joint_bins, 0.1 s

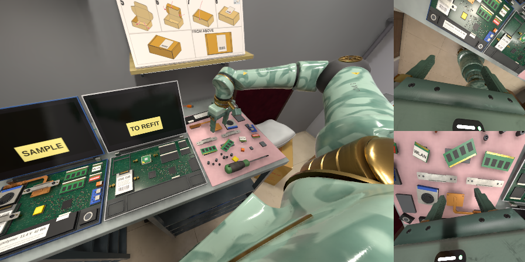R joints 111 72 -113 109 -118 93 5, 442 -383 65, -1 0 -100, -7 100 1, 68. L joints 136 61 -103 117 157 -123 99, 401 284 272, 0 0 -100, 0 -100 0, 110. Torso joints 293. Base. Head -36 46. Camera 149 -47 480, 56 -41 -72, -59 -81 0

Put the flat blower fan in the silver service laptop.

127 133 130 116 128 129 133 157 128 128 128 128 128 128 128 255 128 128 128 128 128 128
